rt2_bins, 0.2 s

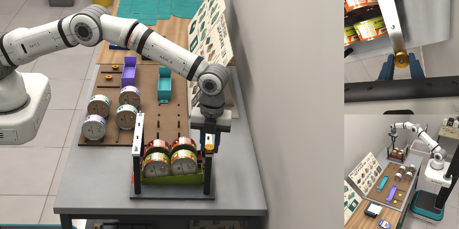R 729 -271 186, 0 0 -100, 99 -16 0, 27. Base. Camera 616 -1439 1044, 0 84 -54, 100 0 1

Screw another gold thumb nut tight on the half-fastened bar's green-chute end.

0 128 128 128 128 128 47 203 128 128 128
